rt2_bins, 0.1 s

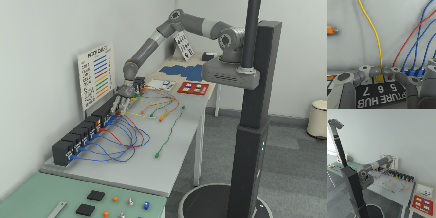R 660 147 51, 7 26 -96, -31 93 23, 0, tips 0 -15 159, 30 122 159, 0 8 160, -30 125 157. Base. Camera -402 1521 820, 45 -80 -40, -87 -50 1

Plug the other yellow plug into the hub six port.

0 128 128 128 128 128 128 254 128 128 128 128 128 128 128 129 128 128 128 128 128 128 128
